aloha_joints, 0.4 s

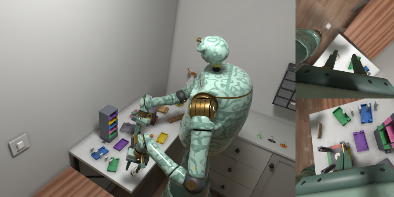R joints 34 6 -56 87 66 -86 2, 405 84 111, 10 49 -87, 98 -20 1, 1. L joints -15 37 0 129 63 -115 -13, 304 356 121, 24 11 -96, 92 29 26, 45. Torso joints 499. Base. Camera -2 1086 1082, 27 -79 -54, -93 -37 7
[-0.267, 0.646, -0.004, 2.248, 1.106, -2.008, -0.222, 0.41, 0.591, 0.102, -0.976, 1.517, 1.156, -1.504, 0.031, 0.01, 0.499, 0.000, 0.000, 0.000]

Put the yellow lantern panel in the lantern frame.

[-0.267, 0.646, -0.004, 2.246, 1.106, -2.007, -0.223, 0.41, 0.582, 0.099, -0.979, 1.488, 1.139, -1.468, 0.000, 0.00, 0.499, 0.000, 0.000, 0.000]
